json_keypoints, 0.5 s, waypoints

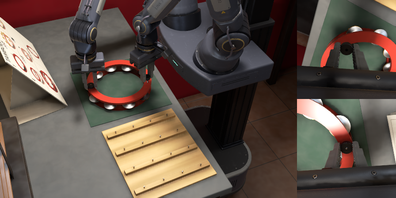R 499 41 856, 0 0 -100, 98 -20 0, 23. L 314 114 894, 0 0 -100, 94 34 0, 23. Camera 681 1041 1766, -27 -66 -70, -93 37 0
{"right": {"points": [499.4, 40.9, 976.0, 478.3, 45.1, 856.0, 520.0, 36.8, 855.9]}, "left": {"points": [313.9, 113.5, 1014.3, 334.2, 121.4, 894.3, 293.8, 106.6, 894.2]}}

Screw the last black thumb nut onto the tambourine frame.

{"right": {"points": [500.2, 41.2, 975.9, 489.5, 43.1, 856.0, 509.3, 39.1, 855.9]}, "left": {"points": [296.1, 93.6, 1014.2, 304.4, 99.4, 894.2, 287.4, 88.8, 894.2]}}
